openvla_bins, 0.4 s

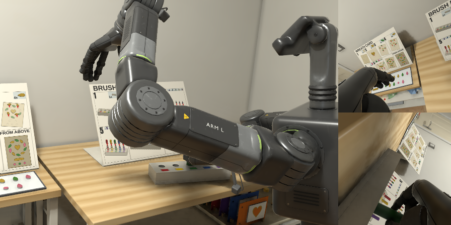R 73 142 1325, -32 -5 95, -95 0 -32, 5, tips 15 32 123, 16 61 126, 7 45 63, -10 43 56, -22 42 51. L -147 -82 986, -8 97 25, 81 21 -55, 96, tips 15 12 123, 21 -106 124, 4 -106 125, -13 -107 122, -28 -104 102. Base. Camera 543, 8 -97 -25

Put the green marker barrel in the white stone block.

128 136 130 128 128 128 0 128 128 128 128 128 128 128 128 128 128 128 128 128 128 128 128 128 128 128 128 128 255 128 128 128 128 128 128 128 128 128 128 128 128 128 128 128 128 128 128
